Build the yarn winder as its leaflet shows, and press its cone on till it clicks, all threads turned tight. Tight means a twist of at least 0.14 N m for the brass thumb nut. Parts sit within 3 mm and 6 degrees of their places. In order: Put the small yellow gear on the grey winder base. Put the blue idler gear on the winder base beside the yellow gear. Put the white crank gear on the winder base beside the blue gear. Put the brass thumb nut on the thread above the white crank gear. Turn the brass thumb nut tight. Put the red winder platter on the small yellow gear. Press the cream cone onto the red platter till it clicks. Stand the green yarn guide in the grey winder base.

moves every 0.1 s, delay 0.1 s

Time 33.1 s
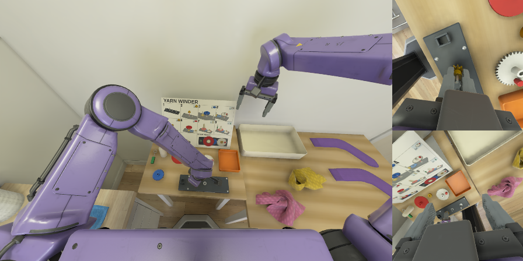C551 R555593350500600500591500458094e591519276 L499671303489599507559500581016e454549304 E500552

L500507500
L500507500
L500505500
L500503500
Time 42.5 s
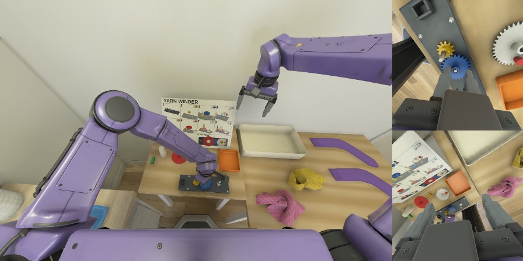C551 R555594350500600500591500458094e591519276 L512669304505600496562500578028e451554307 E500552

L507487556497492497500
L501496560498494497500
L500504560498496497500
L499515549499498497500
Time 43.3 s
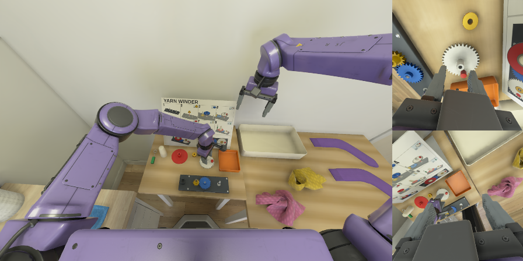C551 R555594350500600500591500458094e591519276 L515670333512599492553501585044e446567310 E500552

L500501501500500500500
L500500500
hold
hold
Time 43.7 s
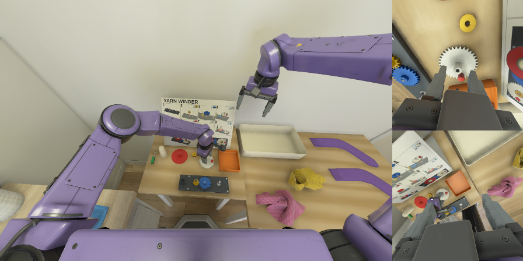C551 R555594350500600500591500458094e591519276 L515671334512599492552500585044e446568310 E500552

L501506499500500500494
L501512499500500500488
L501517499
L501518500501500500500
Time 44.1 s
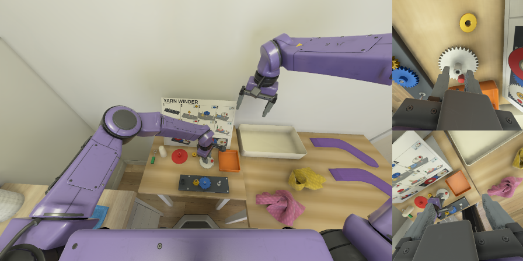C551 R555594350500600500591500458094e591519276 L515674334512599491552501585032e447569310 E500552

L501513500
hold
L500502500
hold
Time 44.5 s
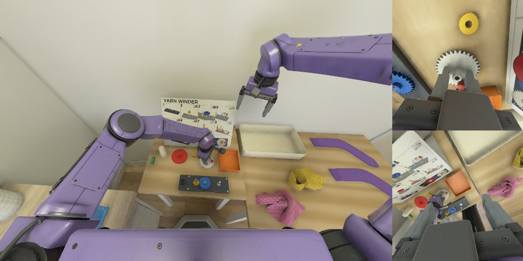C551 R555594350500600500591500458094e591519276 L516678334512599492552500585032e448572310 E500552

L500500500500500500468
hold
hold
L500500500
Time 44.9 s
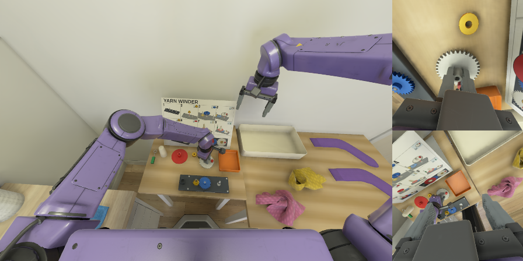C551 R555594350500600500591500458094e591519276 L516678334512599492552500585017e448572310 E500552

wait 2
L497487494
L495473487
L499460476500499499500
L506457465
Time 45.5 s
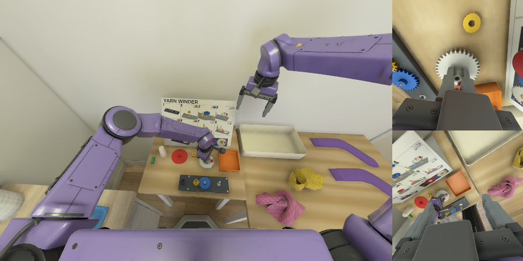C551 R555594350500600500591500458094e591519276 L515673332513599493552500585017e447569309 E500552

L516459457499498500500
L525465453499498500500e513468492
L530477449
L531489447
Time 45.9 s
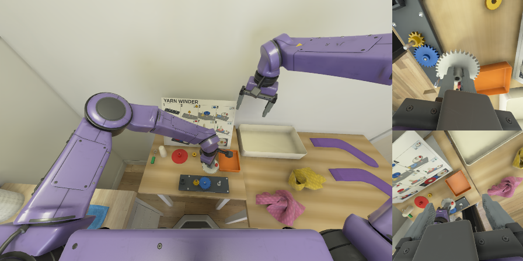C551 R556593350500600500591500458094e591519276 L519661321513599493551500586017e446557308 E500552

L526502450500499500500
L520510458500499500500
L512510473
L506506485
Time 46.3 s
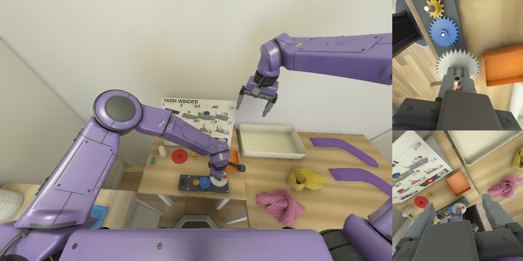C551 R555593350500600500591500458094e591519276 L528660303513599493550500587017e454554306 E500552

L502502495
hold
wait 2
L500501500
L500503500
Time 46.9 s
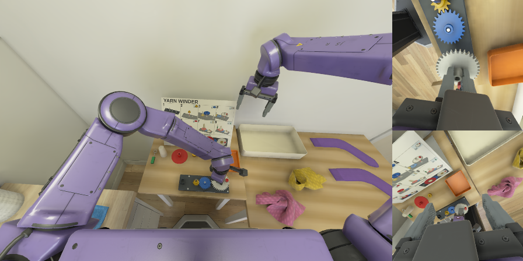C551 R555593350500600500591500458094e591519276 L529661301513599493550500587017e456554305 E500552

L500505500
L500506500
L500506500
L501506500
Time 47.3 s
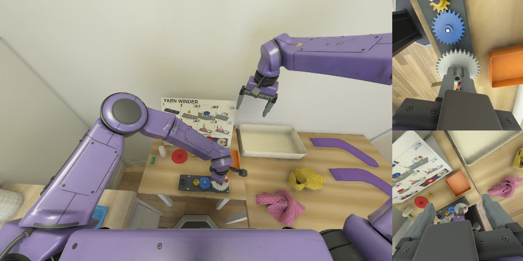C551 R555593350500600500591500458094e591519276 L529663301513599493549500587017e457555305 E500552

L500506500
L500506500
L500506500
L500507500
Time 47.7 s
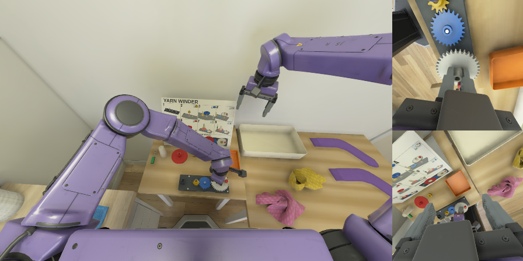C551 R555593350500600500591500458094e591519276 L529665301513599493550500587017e457557306 E500552

L500507500
L500507500
L500506500
L500506500
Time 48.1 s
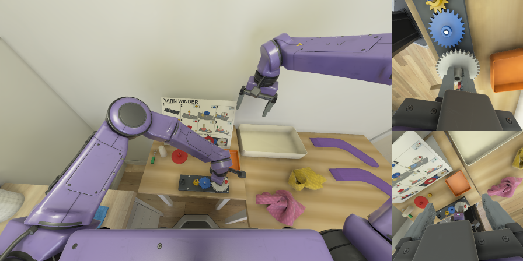C551 R555593350500600500591500458094e591519276 L529667301513599493550500587017e458558306 E500552

L500506500
L500507500
L500507500
L500507500
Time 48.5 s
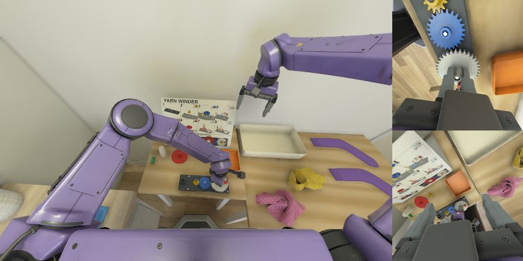C551 R555593350500600500591500458094e591519276 L529670301513599493550500587017e459560306 E500552

L500506500
L500506500
L500506500
L500507500
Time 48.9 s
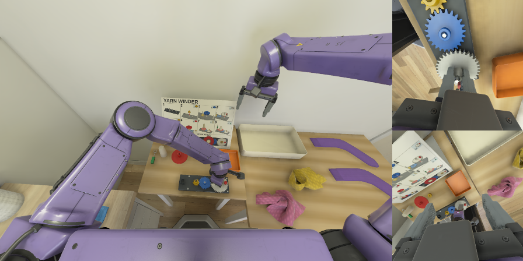C551 R555593350500600500591500458094e591519276 L529672301513599493550500587017e459561306 E500552

L500506500e504501499
hold
hold
hold
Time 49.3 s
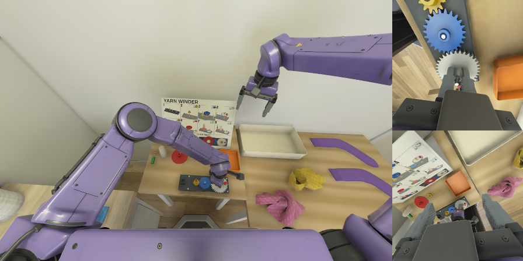C551 R555594350500600500591500458094e591519276 L529673301513599493550500587017e460562306 E500552

hold
L500500500
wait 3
L500500500500500500511
hold
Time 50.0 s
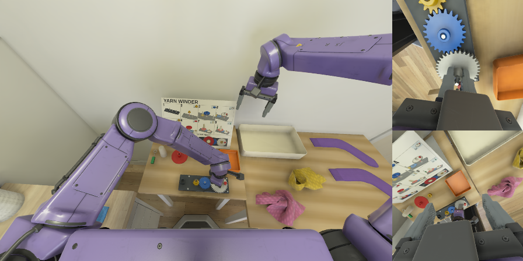C551 R555594350500600500591500458094e591519276 L529673301513599493550500587017e460562306 E500552

L500501500
hold
L499500500
L499487501500496500500
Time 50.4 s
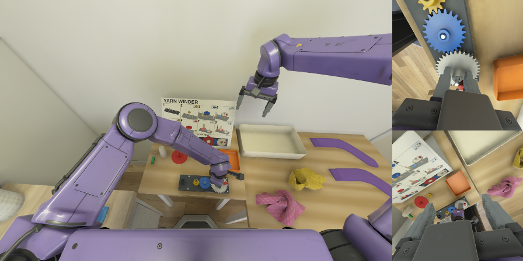C551 R555594350500600500591500458094e591519276 L529674301513599493549500587028e460562306 E500552

L498471504500492500500
L489462515501481502500
L478463529501470503526
L467475542501463504500
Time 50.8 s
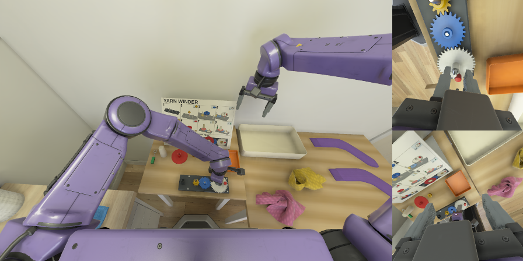C551 R555594350500600500591500458094e591519276 L528667302513599494542500591028e458557306 E500552

L461487551501460504500e476482500
L459498557501459505500
L459503560500458505500
L459506559500457505500
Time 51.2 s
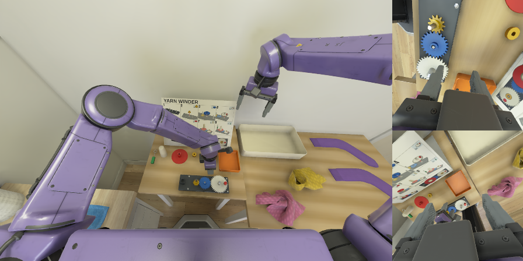C551 R556594350500600500591500458094e591519276 L517661317510599500501500600054e450551306 E500552

L459509558499456505500
L459515553499455505500
L460521547498455505500
L469531533498461504500
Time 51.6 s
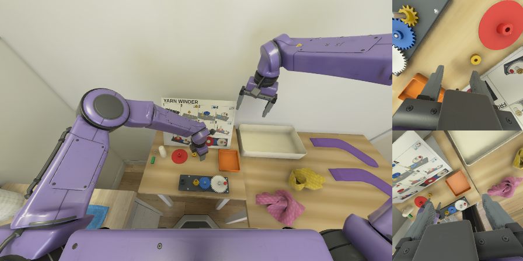C551 R555594350500600500591500458094e591519276 L503664338503600502448500585054e445554308 E500552

L480537520499469503500e509528505
L491531509500481502500
L497519503500490501500
hold
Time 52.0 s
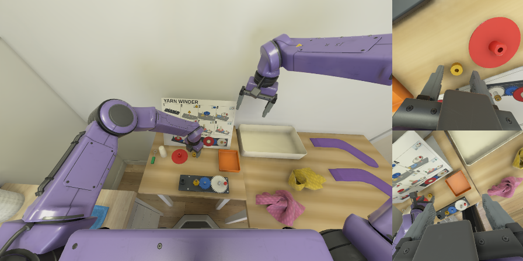C551 R556594350500600500591500458094e591519276 L496675345499600501422499563054e446562309 E500552

hold
hold
hold
L502504503501500500497
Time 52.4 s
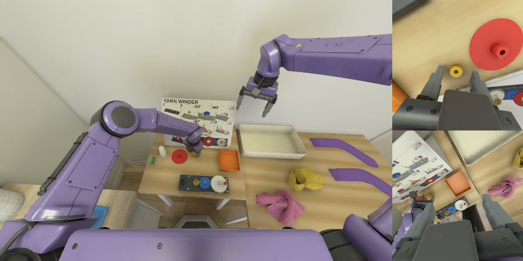C551 R555594350500600500591500458094e591519276 L496676345499600501421499562054e447564309 E500552

L504508506
L504512506500500501491
L503513504
L501510502500500500500
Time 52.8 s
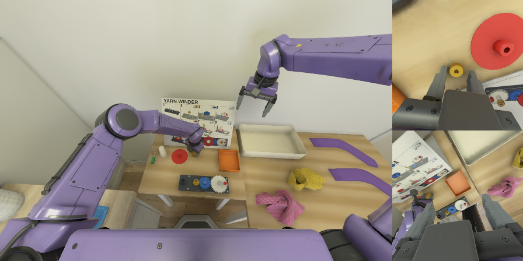C551 R555594350500600500591500458094e591519276 L497679347498600501421498562042e448566309 E500552

L500506501
hold
hold
hold
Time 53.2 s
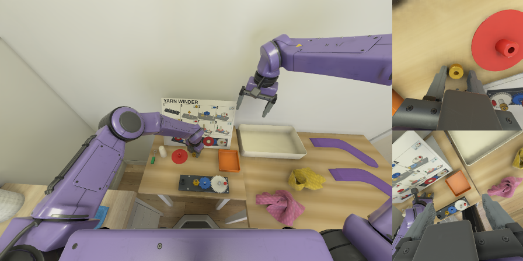C551 R555594350500600500591500458094e591519276 L497681347499600501421498562042e449569309 E500552

L500500500500500500460
L500501500500500500460
L500501500500500500474
hold
hold
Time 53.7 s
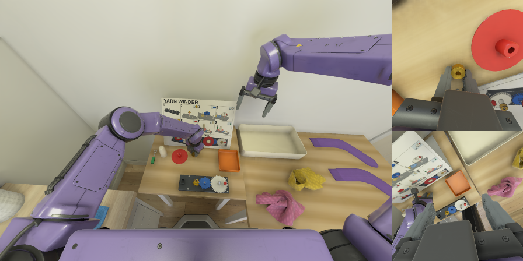C551 R555594350500600500591500458094e591519276 L497681347499600501421498562025e448569310 E500552

hold
L509489496500492500500
L520478492500483500500
L537471485500472500500
L548472478500465500500
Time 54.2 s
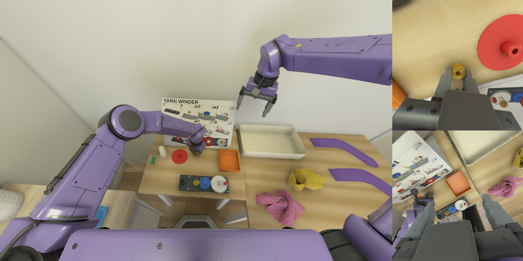C551 R556594350500600500591500458094e591519276 L499678346499600501417498556025e450567309 E500552

L556475472500460500500
L558478468500457500500e530496491
L556480464499456500500e523503493
L552481460499456499500e514507496
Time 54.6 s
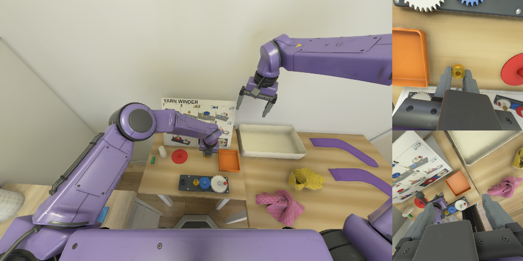C551 R555594350500600500591500458094e591519276 L518669337498600501401498511025e459562306 E500552

L543482454500456499500e508506498
L534482451500455499500e504502499
L521483448500454499500
L509485449500454499500
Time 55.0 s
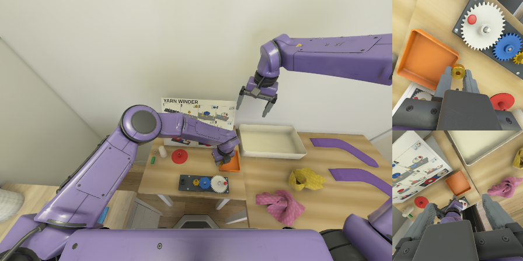C551 R555594350500600500591500458094e591519276 L532663322499600500407499463025e463564305 E500552

L498490451500454500500
L491496454500455500500
L488507462500458500500
L488515471499464500500
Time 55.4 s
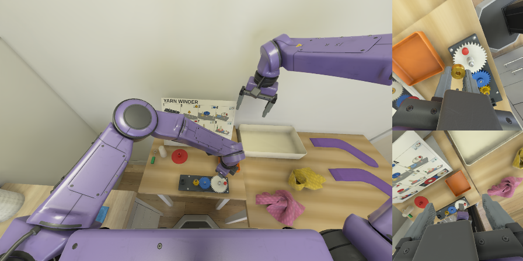C551 R555594350500600500591500458094e591519276 L532660307500600500437500422025e462559305 E500552

L491515483499476500500
L496509491499487500500
L498504497
hold
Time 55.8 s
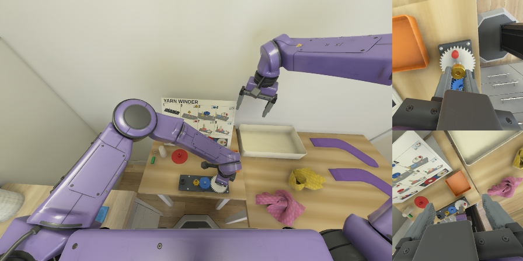C551 R555594350500600500591500458094e591519276 L529664301500600499460499408025e462559305 E500552

hold
hold
L499500501
L497500502
L495500502
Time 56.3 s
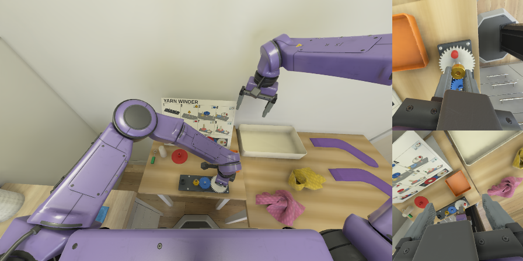C551 R555594350500600500591500458094e591519276 L529664301500600499460499408025e462559305 E500552

L494500502
L495501502
L497503502
L499505501
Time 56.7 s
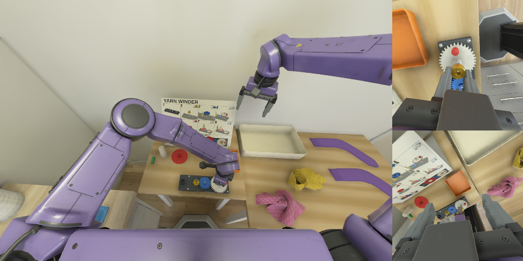C551 R555594350500600500591500458094e591519276 L527665302500600499460499408025e460559305 E500552

L500506500
L500506500
L500506500
L500505500
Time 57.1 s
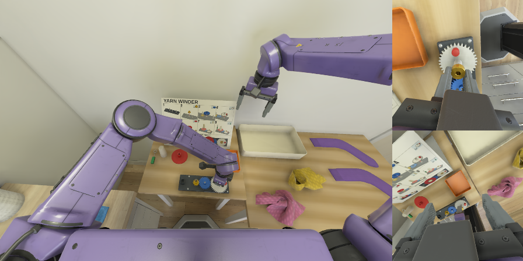C551 R555594350500600500591500458094e591519276 L527666302500600499460499408025e460560305 E500552

hold
hold
hold
L501502501500523500500e502499499
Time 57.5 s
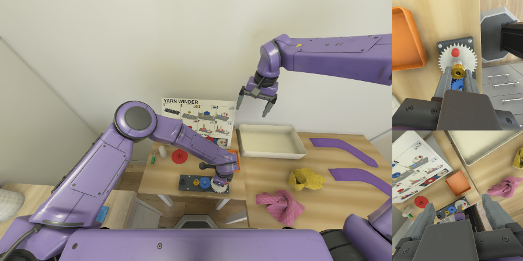C551 R556594350500600500591500458094e591519276 L527667302500600499460499408025e461561306 E500552

L502502503500547500500
L503502503500566500500
L504502503500574499500
L505502502500576499500
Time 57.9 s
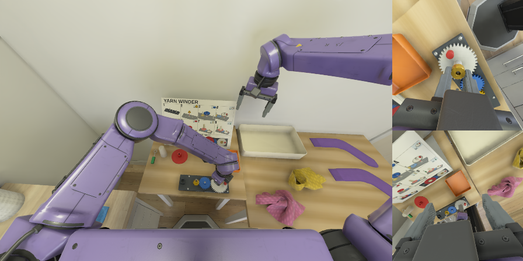C551 R556594350500600500591500458094e591519276 L528667303499600499422499437025e462561305 E500552

L505502501500577499500e500507501
L505502500500577499500e501508501
L505502499500576499500
L505502498500576500500
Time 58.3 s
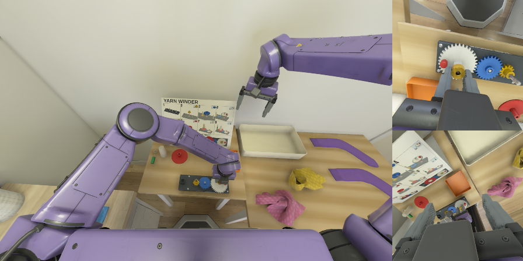C551 R555594350500600500591500458094e591519276 L529667303499600500401499517025e462562305 E500552

L504502497500576500500
L504502497500577500500e500507501
L503502496499577500500e497508502
L502502495499577500500e499506501
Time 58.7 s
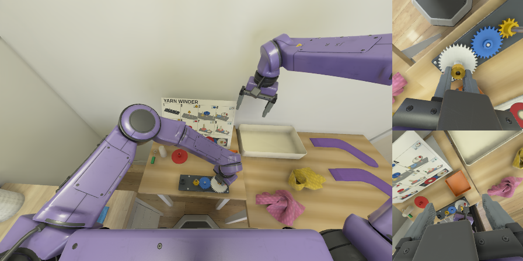C551 R555594350500600500591500458094e591519276 L530667302499600501439499579025e463563305 E500552

L501502495499577500500e500501500
L500502495500577500500e502498499
L499502495499577500500e501497499
L498502496499576500500
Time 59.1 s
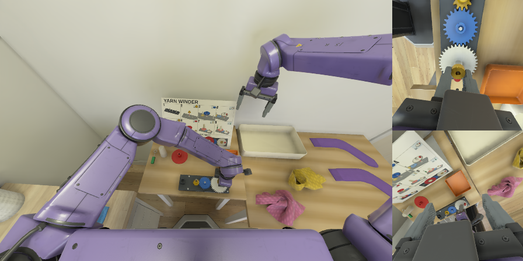C551 R556594350500600500591500458094e591519276 L531668301500600501529499596025e463564305 E500552

L497502496499576500500
L496502497500577500500
L496502498500577500500
L495502499500577500500
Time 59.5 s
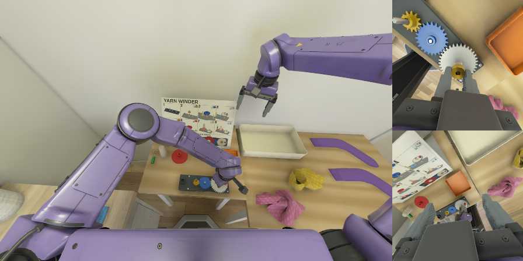C551 R556593350500600500591500458094e591519276 L530667299500600501591499541025e463563305 E500552

L495502500500577500500
L495502501500577500500e499496500
L496502502500577501500e501496499
L496502503500576501500e501496499
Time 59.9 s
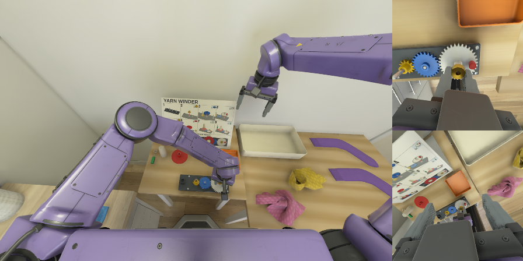C551 R555594350500600500591500458094e591519276 L528668299501600500591499459025e461562306 E500552

L497502504500572500500e500499500
L498502503500553500500
hold
L500502501500513500500
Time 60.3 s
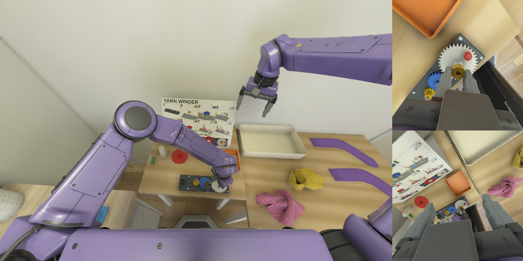C551 R556594350500600500591500458094e591519276 L527668300501600500541499409025e461561306 E500552

hold
hold
L500502500
L501502499500487500510
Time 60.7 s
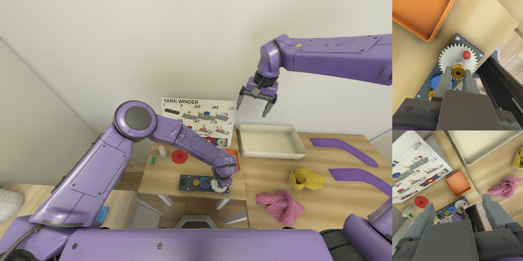C551 R556594350500600500591500458094e591519276 L527668301501600500535499406025e461561306 E500552

L501502498500463500509
L503502497500440500500
L504500498500427500500
L504500498500422500500e504502499
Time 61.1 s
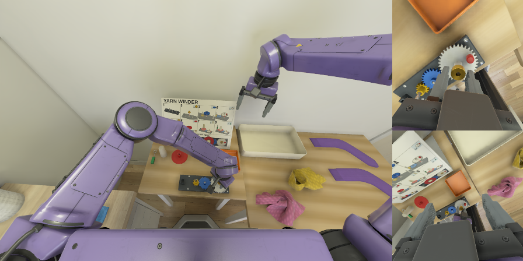C551 R555594350500600500591500458094e591519276 L528668300501600500570499429034e461562305 E500552

L504500500500421500500e504502499
L504500501500420500500e503501499
L503500503500420500500
L502500503500420500500
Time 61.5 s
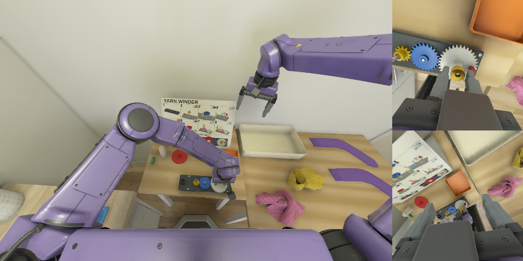C551 R555594350500600500591500458094e591519276 L529668300500600501600500509034e462562305 E500552

L501500503500420500500
L499499503500420500500
L498500502500420500500e497501501
L498500501500420500500
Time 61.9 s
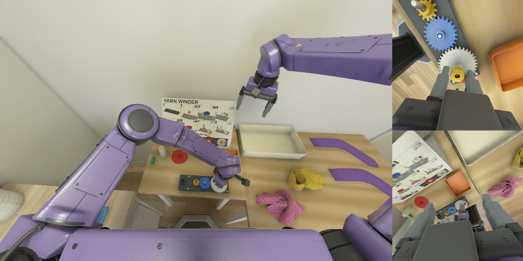C551 R555594350500600500591500458094e591519276 L529668301500600500555500583034e462564306 E500552

L499500500500420500500
L500500500500420500500
L500500500500420500500
L499500500500420500500
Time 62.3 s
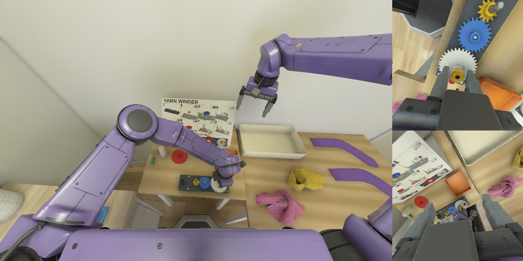C551 R555594350500600500591500458094e591519276 L529668301500600500470500595034e461565306 E500552

L500500500500420500500e498503501
L500500500500421500500
L500500500500420500500
L500500500500420500500
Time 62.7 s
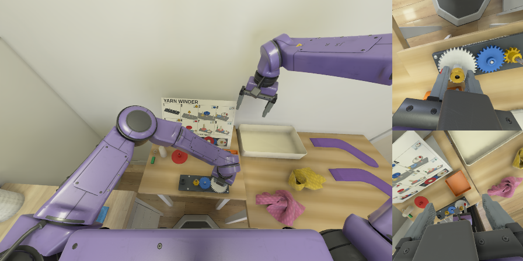C551 R555594350500600500591500458094e591519276 L529668301500600500411500546034e460566307 E500552

L500500499500420501500
L500500500500420501500
L500500500500420500500
L500500500500447500500
